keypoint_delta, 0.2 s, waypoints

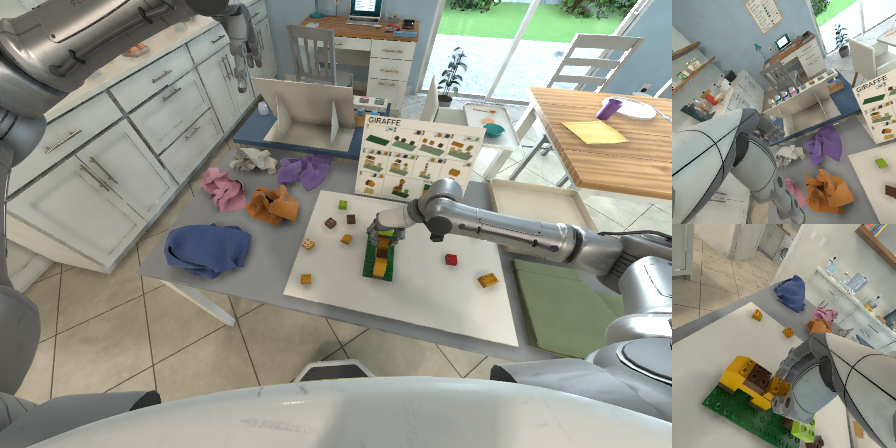R 148 621 389, 0 100 0, -98 0 20, 26, tips 15 29 134, 25 71 135, 7 71 135, -11 46 60. L -180 208 548, 0 100 0, 6 0 -100, 104, tips 9 10 133, 25 -112 135, 6 -113 135, -11 -113 131. Base. Camera 724, 0 81 59, 100 0 0

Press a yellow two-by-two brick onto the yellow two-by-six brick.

R500500500486500503515500497t502529490i498486496m499486494r500499500 L500500500 B500500500
